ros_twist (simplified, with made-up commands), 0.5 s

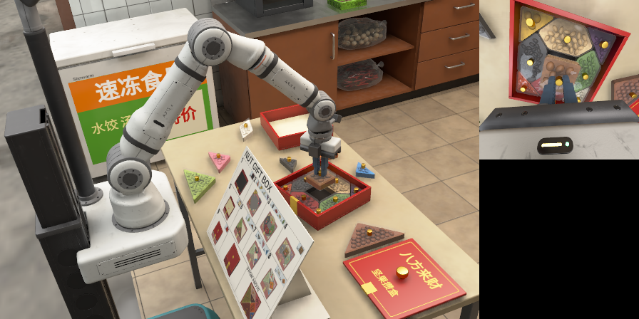R 607 -49 109, 0 0 -100, 58 -82 0, 13. Base. Camera 42 -1162 983, 23 81 -55, 94 -33 -9

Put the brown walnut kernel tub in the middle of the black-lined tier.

twist: {linear: {x: -0.001, y: -0.002, z: -0.066}, angular: {x: 0.00, y: 0.00, z: 0.00}}
gripper: {position: 0.000}
cmd_vel: {linear: {x: 0.000, y: 0.000}, angular: {z: 0.000}}
